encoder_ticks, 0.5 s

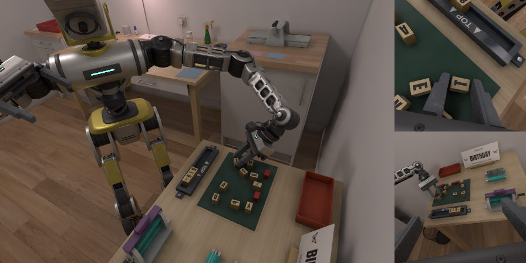R joints 63 60 -14 142 -82 76 36, 330 -123 361, 53 71 -46, 74 -66 -15, 110. L joints 67 62 -80 69 -56 88 -108, 431 333 32, -22 -63 -74, -95 32 0, 31. Torso joints 378. Base. Camera 885 39 605, -73 25 -64, 39 92 -8
2766,2733,1894,3662,1110,2909,2459,110,2811,2756,1143,2832,1416,3054,825,31,378,0,0,2048

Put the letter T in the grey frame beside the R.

2765,2734,1896,3663,1111,2909,2458,110,2831,2770,1153,2856,1418,3069,853,0,378,0,0,2048
